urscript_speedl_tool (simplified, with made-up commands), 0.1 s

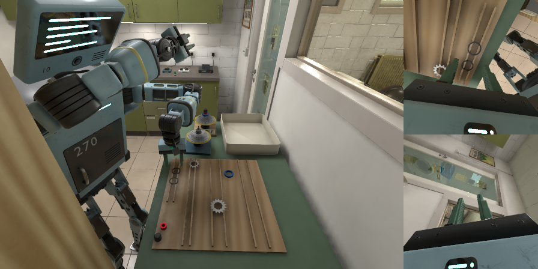R -50 109 843, 44 -2 90, -49 -84 22, 29. L -115 575 631, 0 100 1, -100 0 -9, 53. Base. Camera 688, 1 55 83, 100 -1 0

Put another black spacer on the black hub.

right: speedl(in_tool([0.000, 0.000, 0.000, 0.00, 0.00, 0.00]), a=5)
right: rq_move(187)
left: speedl(in_tool([0.053, 0.021, 0.158, 0.01, 0.00, 0.26]), a=5)
left: rq_move(131)
set_base([0.000, 0.000, 0.00])
